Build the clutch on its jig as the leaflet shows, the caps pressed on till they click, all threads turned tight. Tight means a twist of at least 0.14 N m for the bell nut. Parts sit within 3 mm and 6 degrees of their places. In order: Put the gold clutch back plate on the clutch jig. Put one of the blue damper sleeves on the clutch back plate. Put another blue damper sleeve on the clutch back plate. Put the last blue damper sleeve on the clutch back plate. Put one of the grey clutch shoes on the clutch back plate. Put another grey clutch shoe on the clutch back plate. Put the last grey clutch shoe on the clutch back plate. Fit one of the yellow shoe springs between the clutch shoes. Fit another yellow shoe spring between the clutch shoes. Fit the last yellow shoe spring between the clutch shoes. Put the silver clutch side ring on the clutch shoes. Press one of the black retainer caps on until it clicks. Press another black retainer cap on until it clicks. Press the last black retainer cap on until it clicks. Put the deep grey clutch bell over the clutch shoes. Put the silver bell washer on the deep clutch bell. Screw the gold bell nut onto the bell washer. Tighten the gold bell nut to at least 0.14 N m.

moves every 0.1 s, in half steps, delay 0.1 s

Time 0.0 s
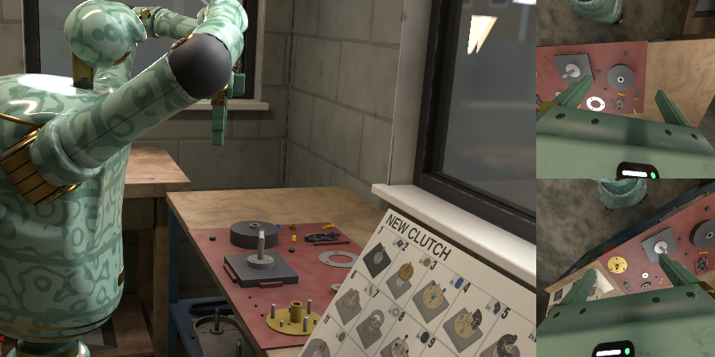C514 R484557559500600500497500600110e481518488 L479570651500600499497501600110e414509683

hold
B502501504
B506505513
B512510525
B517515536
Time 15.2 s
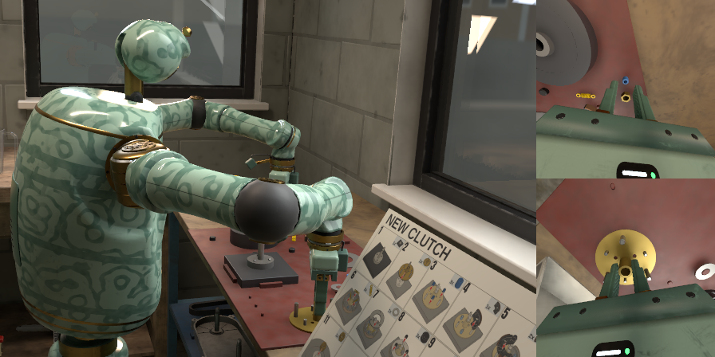C514 R536635541500600500503500600021e507567476 L518632679500600500520500598028e455569715

R486438527
R474430552500502500500
R466434573500504500500e538462549
R461444584
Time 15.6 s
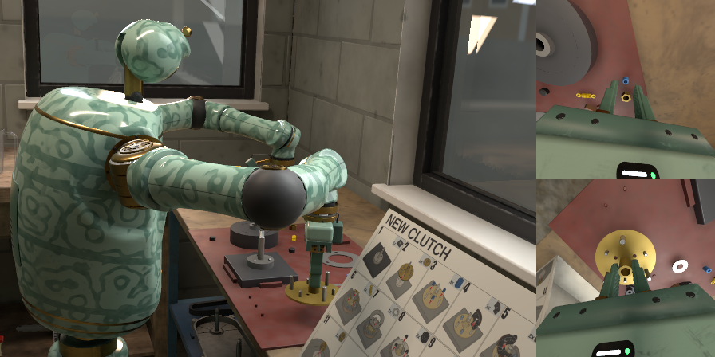C514 R532622549500600500505500600021e509563479 L518632679500600500520500598028e455569715

R458450589500502500500
R454454592500504500500
R453460593
R456466593502502501500
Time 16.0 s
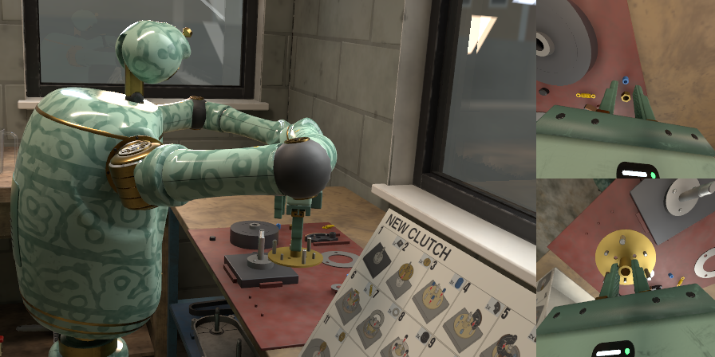C514 R523612568500600499507501600021e519555494 L518632679500600500520500598028e455569715

R460474586502504501500
R464480572
R480488541
R492494514
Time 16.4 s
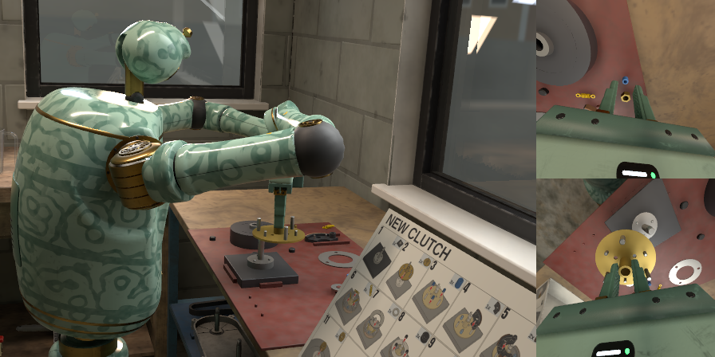C514 R515607585500600499509501600021e526551513 L518632679500600500520500598028e455569715

hold
hold
R494496510
R487494522
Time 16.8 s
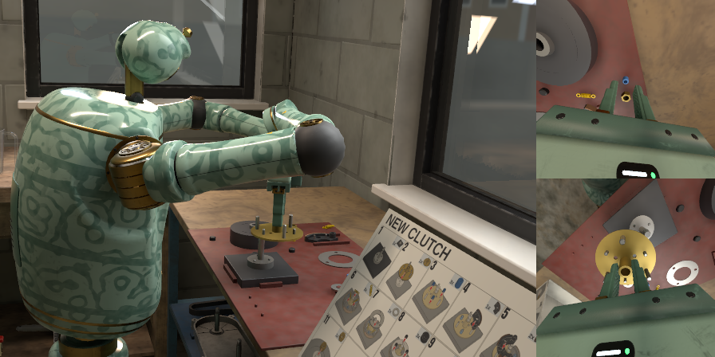C514 R515607586500600500509500600021e526551514 L518632679500600500520500598028e455569715

R476496537
R470500545
R470502545
R475506538
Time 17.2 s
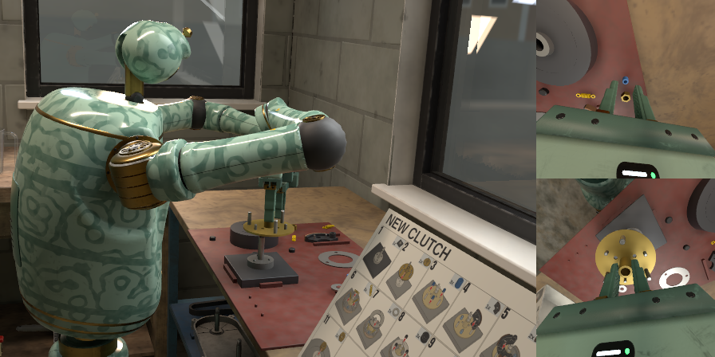C514 R510607594500600499509501600021e528550523 L518632679500600500520500598028e455569715

R484508523
R494508506
R500510500
R500512500
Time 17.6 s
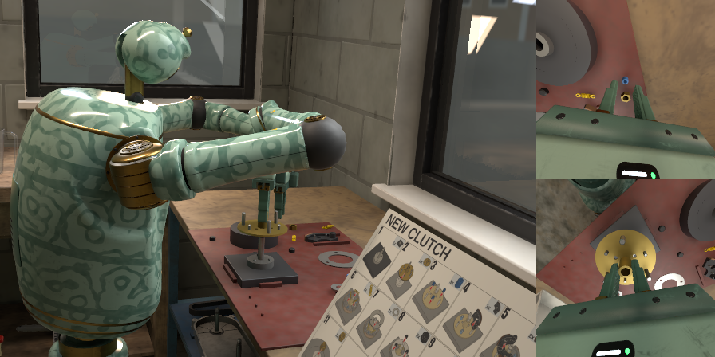C514 R507609598500600500509500600021e529552530 L518632679500600500520500598028e455569715

R498516499
R498518499
R498516499
R498514499
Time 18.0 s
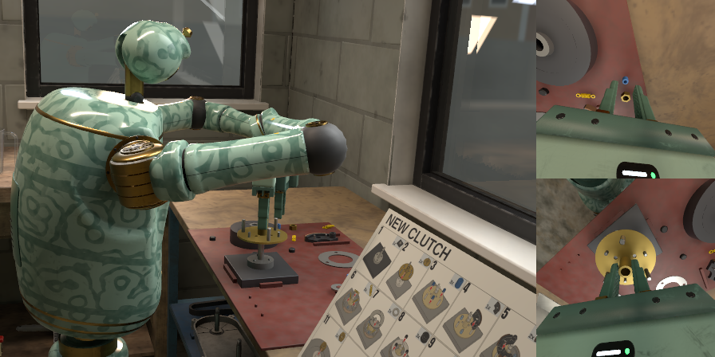C514 R507614598500600500509500600021e529554530 L518632679500600500520500598028e455569715

R500514500
R500514500
R500518500
R500524500
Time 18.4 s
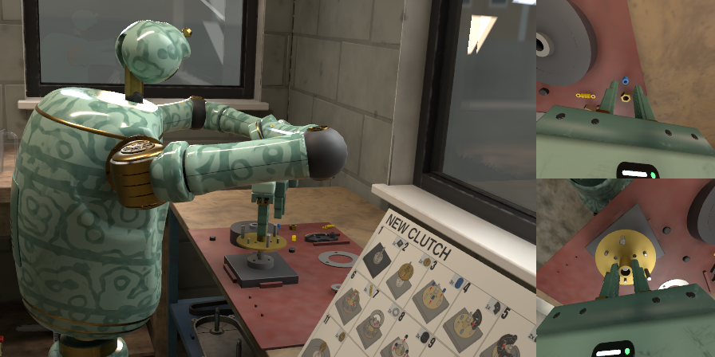C514 R507618598500600499509501600021e530556530 L518632679500600500520500598028e455569715

R500528500
R500528500
R500522500
R500516500
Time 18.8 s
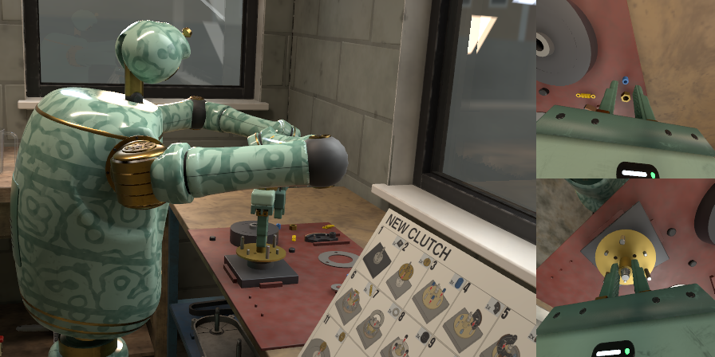C514 R507624598500600499509501600021e530560531 L518632679500600500520500598028e455569715

R500512500
R500510500
hold
R500500500
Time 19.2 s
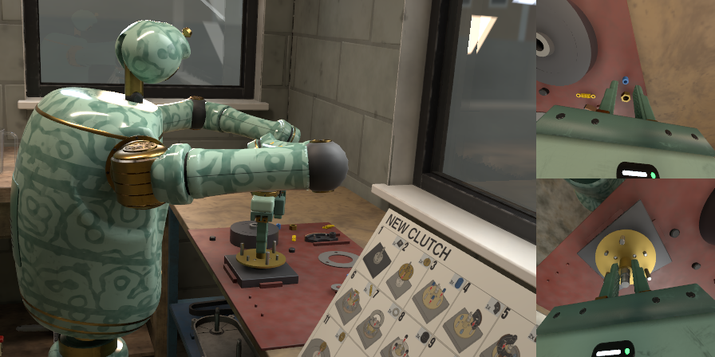C514 R507627598500600500509500600021e531562531 L518632679501600500520500598028e455569715

hold
hold
R500498500
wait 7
R500500500500500500511 L499514502499500502500
L499530502
L498536499
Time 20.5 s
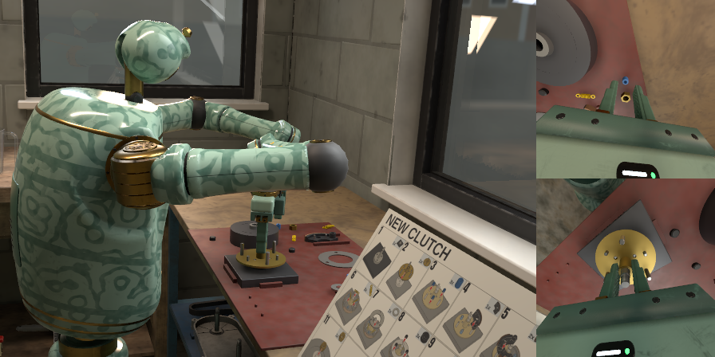C514 R507627598500600500509500600031e531562531 L518633679500600500520500598028e456570715

R498496499 L498530499498500499500
R498478499 L498520499
R500458500 L500510500
R511436497
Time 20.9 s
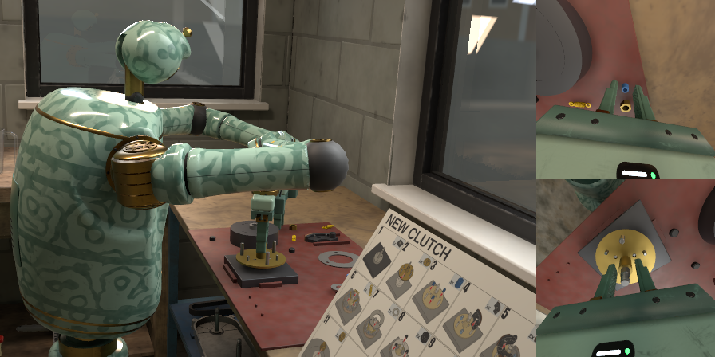C514 R507625598500600500509500600032e530561531 L518639679500600499520501598028e456574715

R526426495500502500496 L498500499500500500472
R560454489500508500500
R589492484500514500500
R605512481500516500500
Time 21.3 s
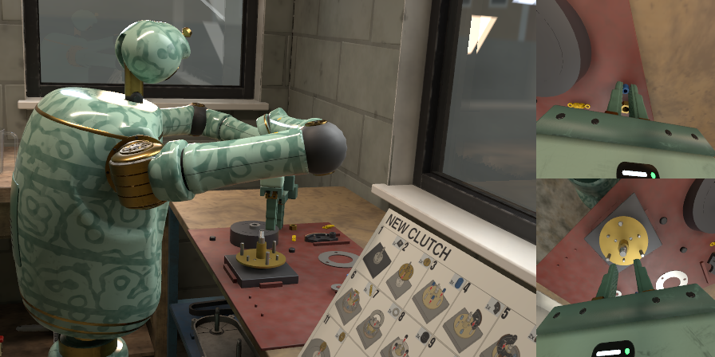C514 R514613597500600500511500599028e529553527 L518640679500600499520501598011e456574715

R606516482500516500500
R605518481498516499500
R605518481499514497500 L498496499
R606522482499514497500 L498478499
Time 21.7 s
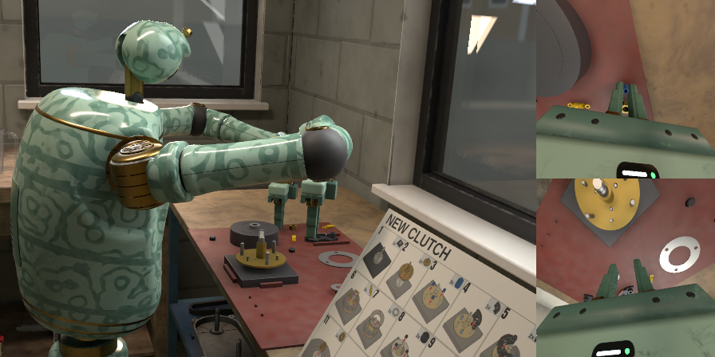C514 R537616593499600500523500597028e529555522 L518640679500600499520501598010e456574715

R604528483501516498500 L498458496
R601532484501516498500 L496446476
R602536482499514497500 L490444447
R602538482499514497500 L485456421
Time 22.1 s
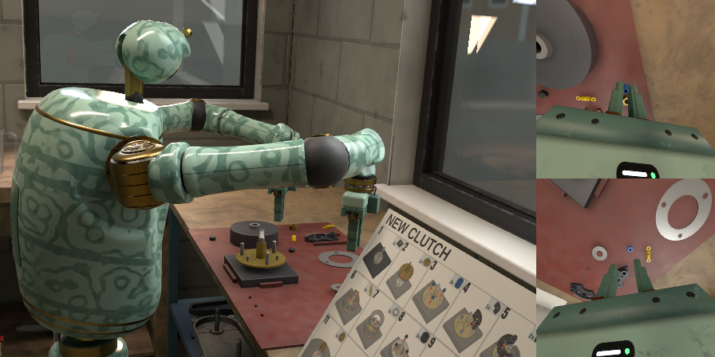C514 R560621590499600500534500594028e530559524 L518632677500600498520501598010e456570715

R599538483499514497500 L482472405
R590538486499512497500 L480482397
R574532489499510497500 L479484396500500500500
R542518493499506497500 L479488396
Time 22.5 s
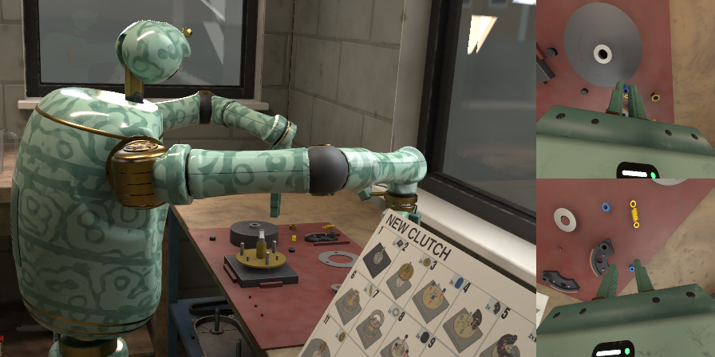C514 R581629586499600500543500590028e531565535 L514625658500600499520501598010e463564709

L480490397
R500502500 L480494394
L480500394
R500500500 L480504394
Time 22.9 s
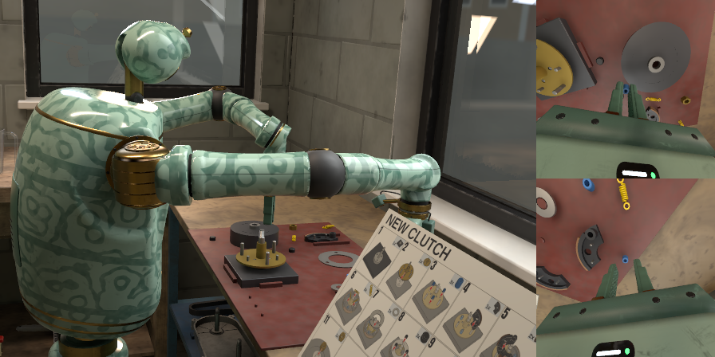C514 R586631585500600500546500589028e531568540 L510623635500600500520500598010e475559698

L480506397
L483508408
L484508425
L491506457
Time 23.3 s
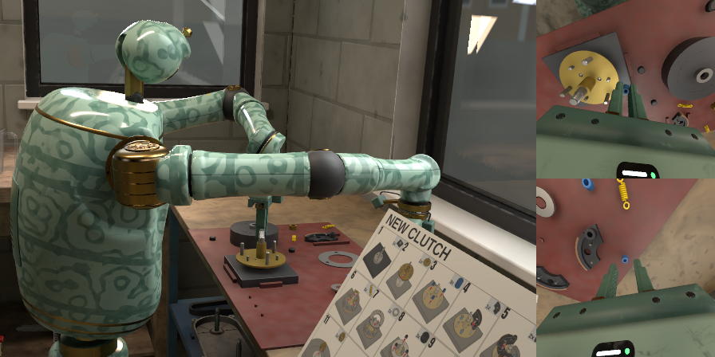C514 R586631585500600500546500589028e531568540 L506625613499600500520500598010e485557681

hold
hold
hold
hold
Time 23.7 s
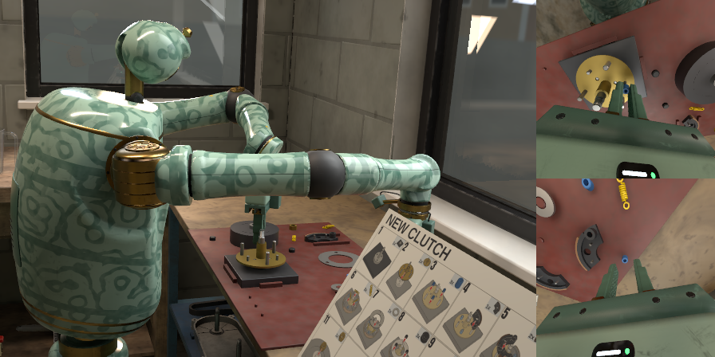C514 R586631585500600500546500589028e531568540 L505626608499600499520501598010e487557677

hold
hold
R498498499
hold
hold
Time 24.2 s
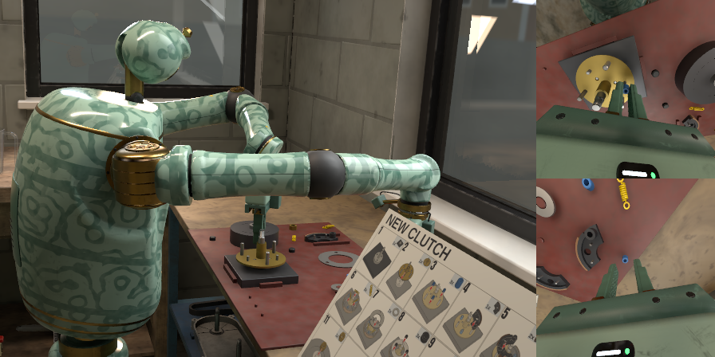C514 R586631585500600500546500589028e531568540 L505626608499600499520501598010e487557677

hold
L498500499
L497502498
L497506498
L498508499
L500508500
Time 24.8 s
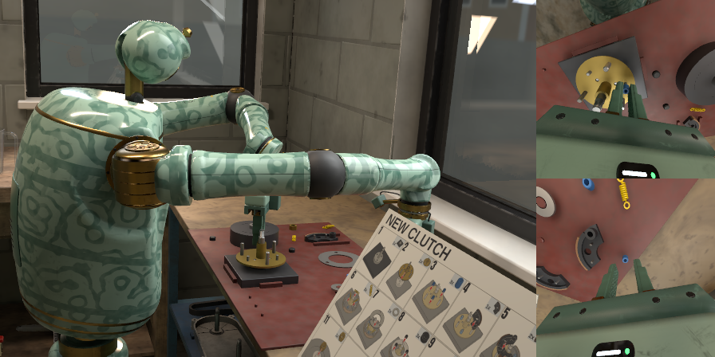C514 R586631585500600500546500589028e531568539 L504627607499600499520501598010e487557677

L500508500
L498510499
L498510499
L498508499
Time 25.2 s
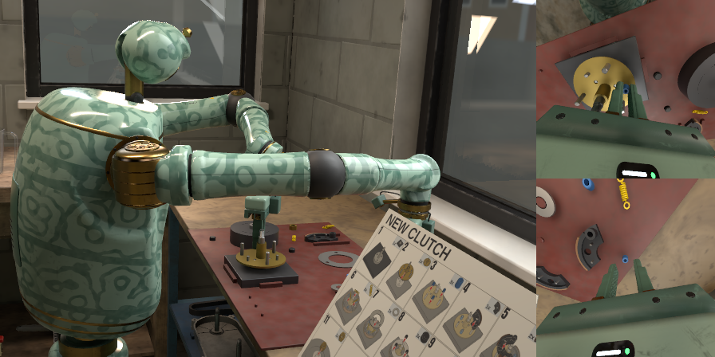C514 R586631585500600500546500589028e531568539 L504629607499600499520501598010e488559677

L500508500
L498506499
hold
hold
hold
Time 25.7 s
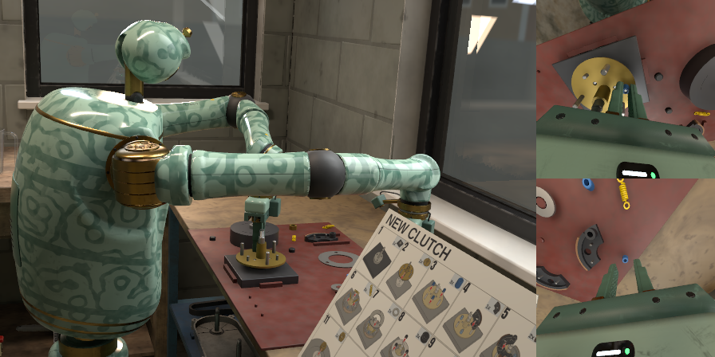C514 R586631585500600500546500589028e531568539 L504630607500600499520501598010e488560676

R498514499 L497502501500500500510
R498530499
R498534499 L500500500
R500528500 L500494500
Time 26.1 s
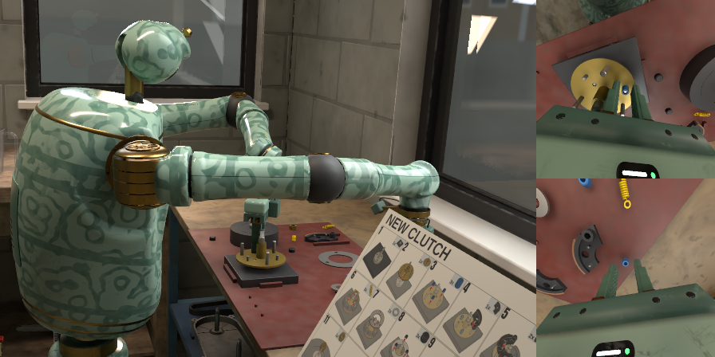C514 R586636585500600500546500589028e531570540 L504631607499600499520501598020e488560676

R500520500 L498478499
R498510499 L498458499e495480504
R498502499 L500432500
R498500499500502500472 L504418505500498500500
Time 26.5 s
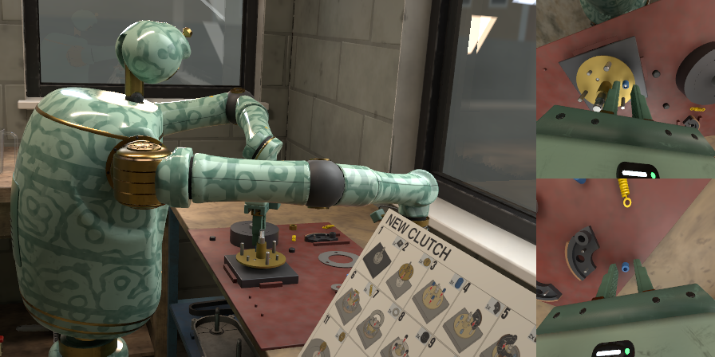C514 R586640585500600500546500589028e531572540 L504624607499600499520501598020e487558677

L525438529500486500500
L547468554500474500509
L563494570500468500500
L568506574500466500500
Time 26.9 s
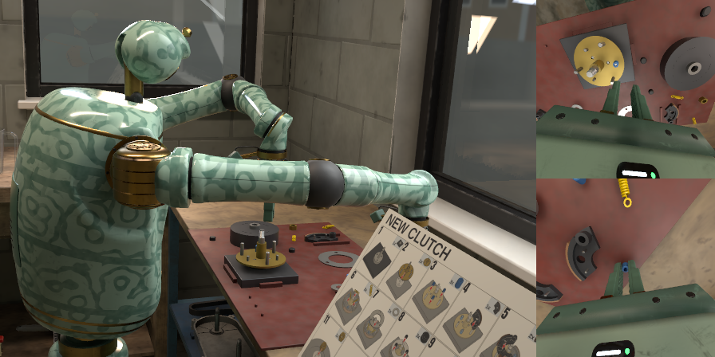C514 R586640585500600500546500589011e531573540 L512613615500600499507501600020e483549681

L568512574500464500500
R500496500 L567514575500464500500
R500480500 L567516575500464500500
R495460501 L568520574501464498500
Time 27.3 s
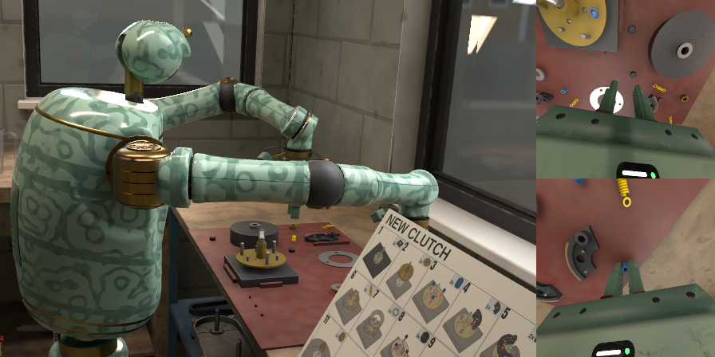C514 R586639585500600500546500589011e531572540 L527616632499600498480502598029e481552687

R475444503 L566524572503466499500
R450442505 L564528571503466499500
R425454508 L564532571501466498500
R406472513 L563534570501466498500
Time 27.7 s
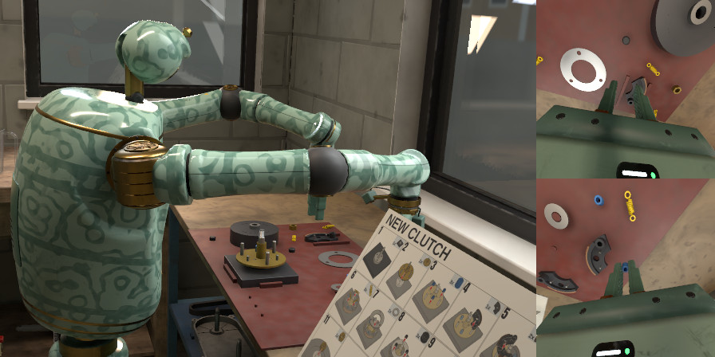C514 R579628586501600500547500589011e531565534 L541622648499600498455501589029e482557688

R396480514e495486450 L556532562501470498500
R393482515e494490459 L546526548501476498500
R393488515e496494472 L526514527
R393492515 L508504510502496497500
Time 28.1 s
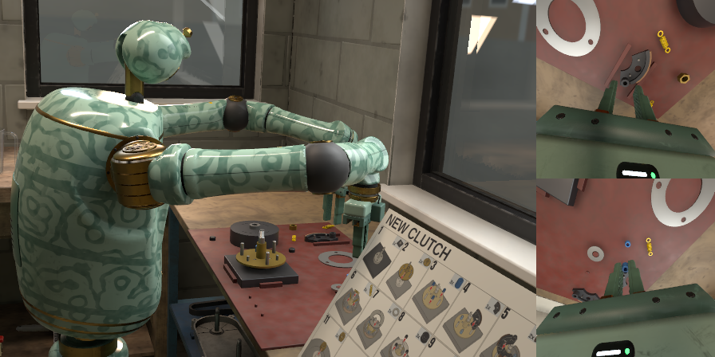C514 R557624589501600500546499589011e530561523 L553628660499600498438501578029e485564684

R393496515
R393500515
R395504516
R397508515 L498500499500500500500
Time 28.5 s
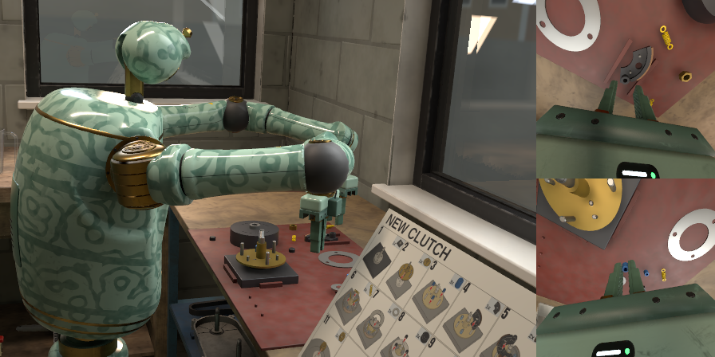C514 R535624593501600500547500589011e530560521 L553629661500600499437501578029e485564684

R406510513
R421510511 L498498499
R454506507
hold
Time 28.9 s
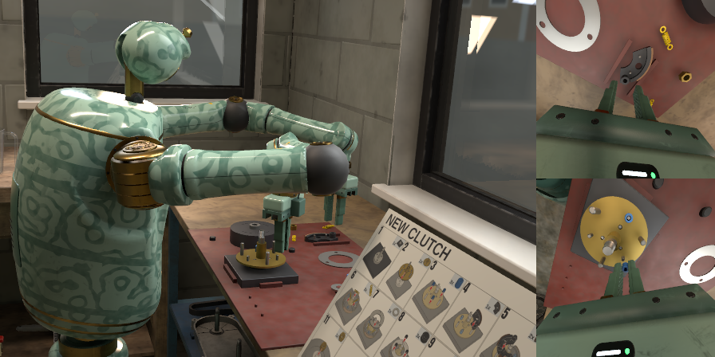C514 R517626595501600500546500589011e530562525 L553629660500600499437501578029e485564684

hold
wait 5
R498500499
R498502499
R498504499
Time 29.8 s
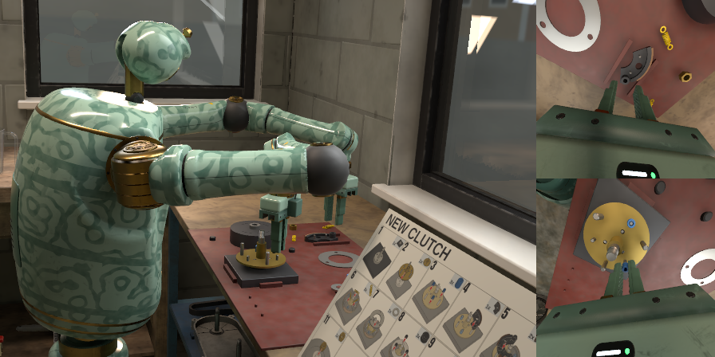C514 R516626595500600500546500589011e530562525 L553629660500600499437501578029e485564684

R498506499
R498508499
R498510499
R498510499
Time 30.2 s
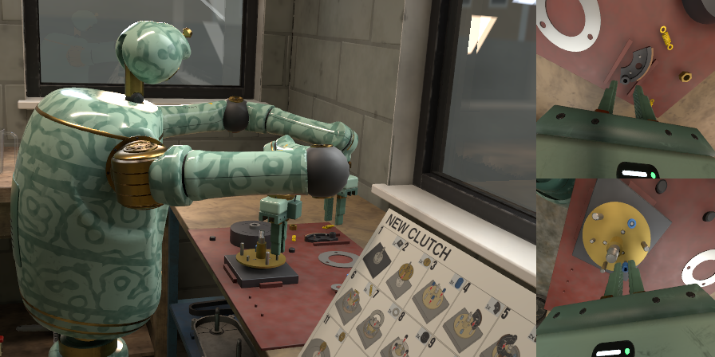C514 R516627595500600500546500589011e530563525 L553629660500600499437501578029e485564684

R498508499
R498508499
R500508500
R500506500
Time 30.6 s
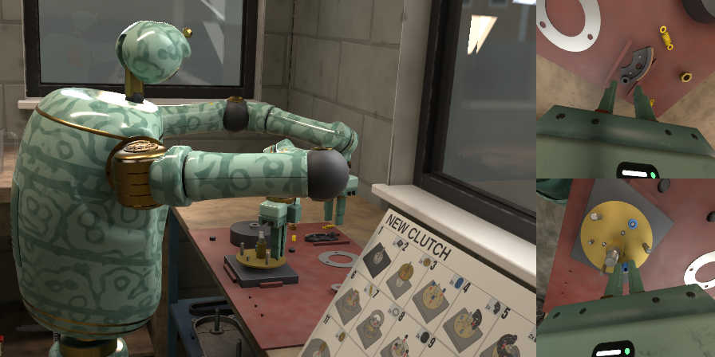C514 R516629595500600500546500589011e531564525 L553629660500600499437501578029e485564684

hold
R497500501
hold
hold
R498500499500500500510
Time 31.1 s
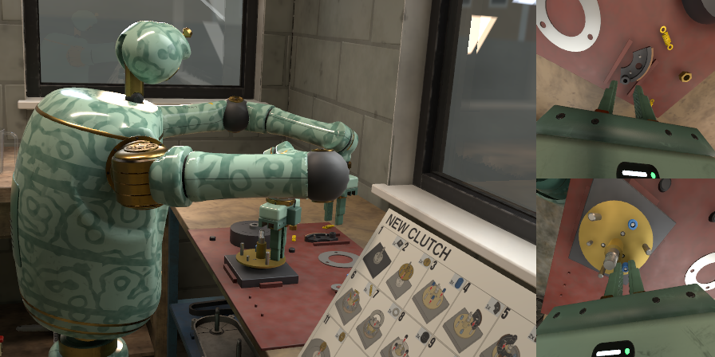C514 R516630595500600500546500589011e531565526 L553629660500600499437501578029e485564684

R498500499500500500509
hold
R500498500
R500488500
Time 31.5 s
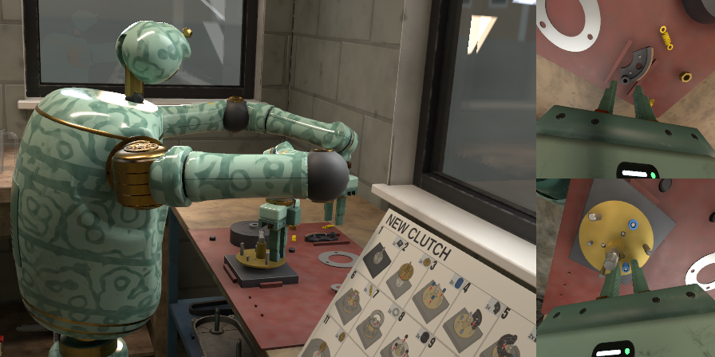C514 R516631595500600500546500589020e531565526 L553629660500600499437501578029e485564684

R500472500
R507458500
R522448499
R546458497500500500508
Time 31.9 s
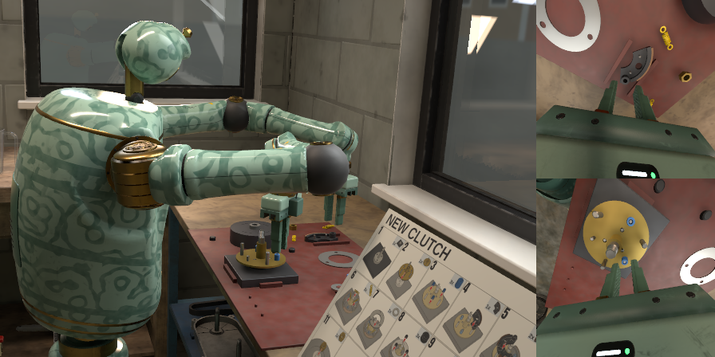C514 R517624595500600500546500589020e530562525 L553629660500600499437501578029e485564684

R572488497
R588514497
R591524496 L500498500
R592528495
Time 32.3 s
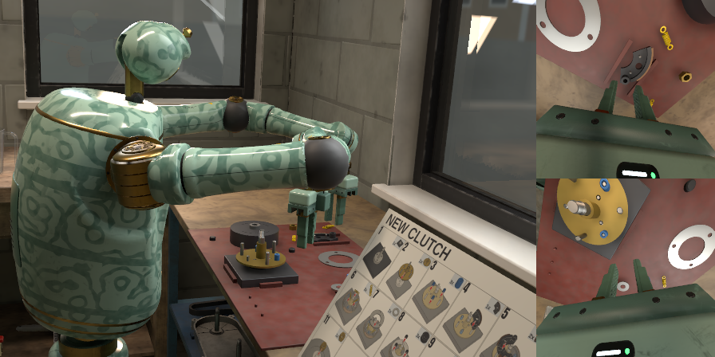C514 R534622595499600500546501589028e530559523 L553629660500600499437501578029e485564684

R589532495
R582534496
R571532498
R549522499
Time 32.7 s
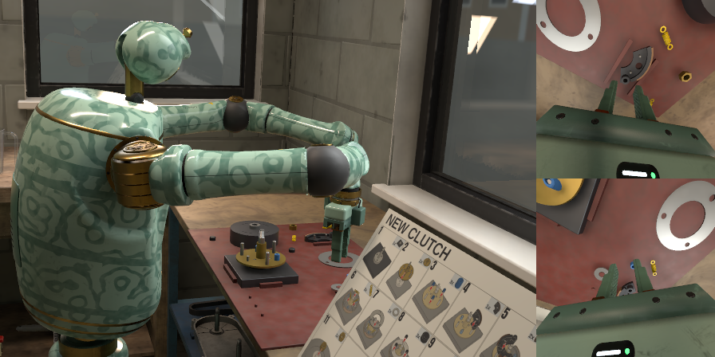C514 R552629594499600500546501589028e530563525 L553628660500600499437501578029e485564684

R522510499
L498498499
hold
hold
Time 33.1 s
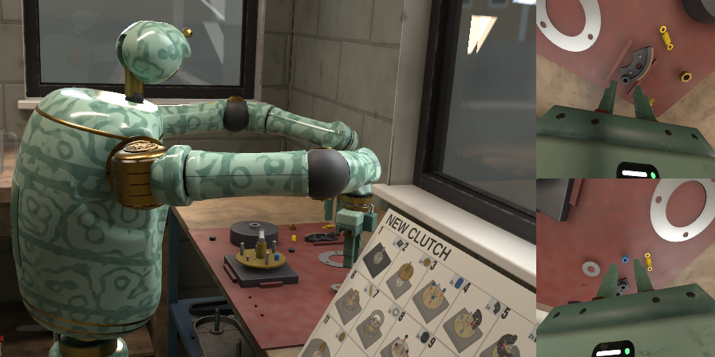C514 R557631594500600500546500589028e531565528 L553628660500600499437501578029e485564684

hold
R497516501501498498500
R498530499
R498534499
R500530500
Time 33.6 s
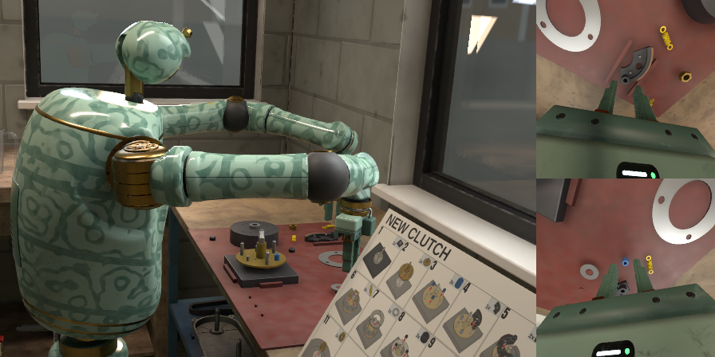C514 R557635594500600500546500589028e531566527 L553628660500600499437501578029e485564684

R500520500
R498510499
R498504499
hold
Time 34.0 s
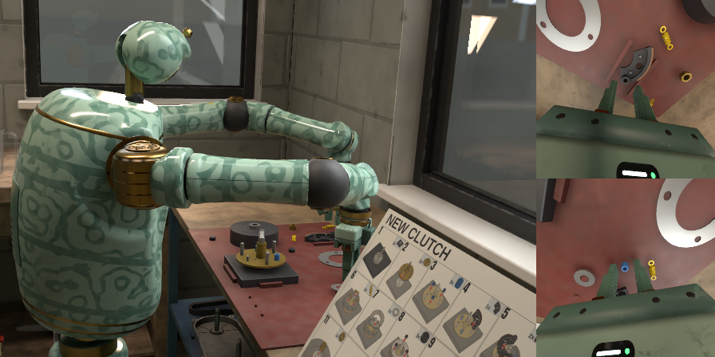C514 R557640594500600500546500589028e531569528 L553628660500600499437501578029e485564684

hold
R497498501500500500472
hold
hold
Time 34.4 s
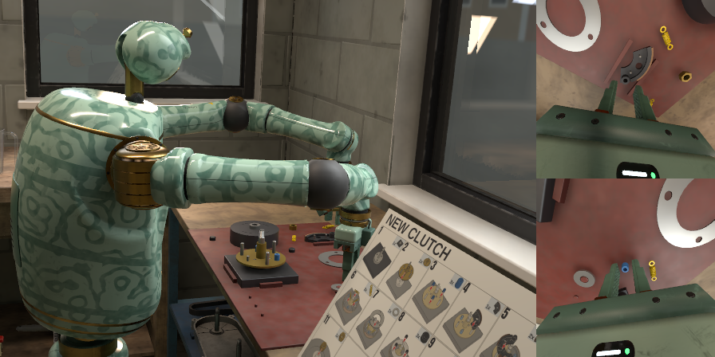C514 R557640594500600500546500589010e531569528 L553628660500600499437501578029e485564684

hold
R500496500
R500478500
R494458499
R469444498
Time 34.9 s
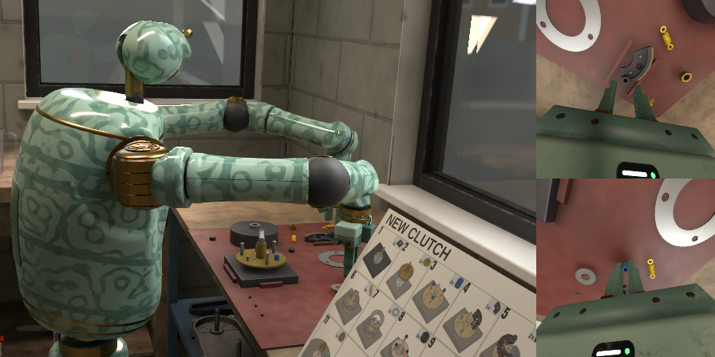C514 R557637594501600500546500589010e531568528 L553628660500600499437501578029e485564684

R441438497
R418442497e494472475
R404448496e495478478
R400452496
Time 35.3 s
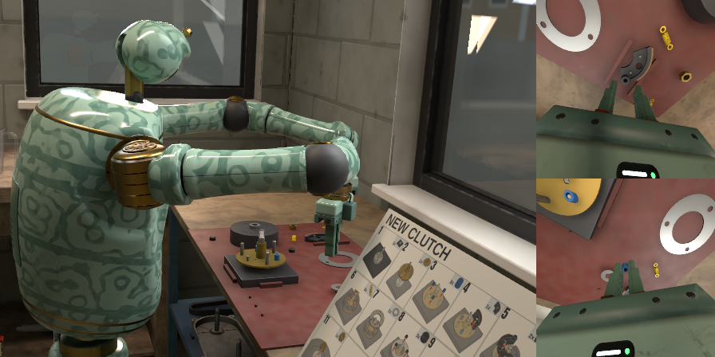C514 R543624593501600500546499589010e530561523 L553628660500600499437501578029e485564684

R400454496
R399452497
R399452497
R399456497
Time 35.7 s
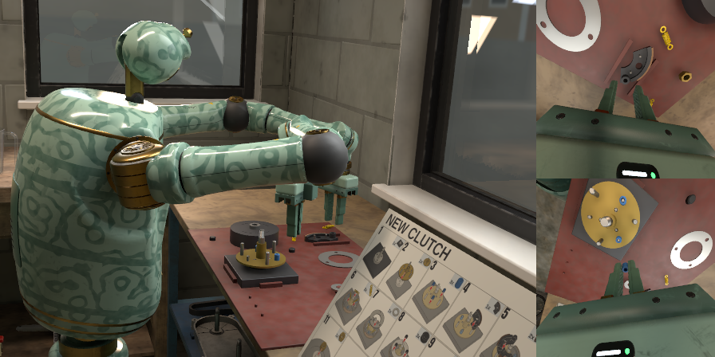C514 R521614593501600500546499589010e529556521 L553628660500600499437501578029e485564684

R402468497
R420514496
R443562498
R467582501
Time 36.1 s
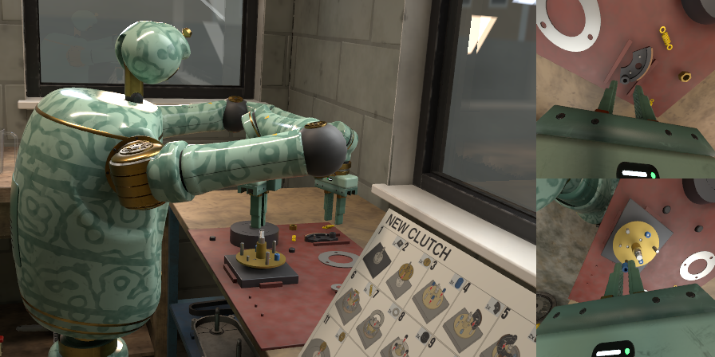C514 R503613592501600500546499589010e529554524 L553628660500600499437501578029e485564684

R484574500
R491544499
hold
hold
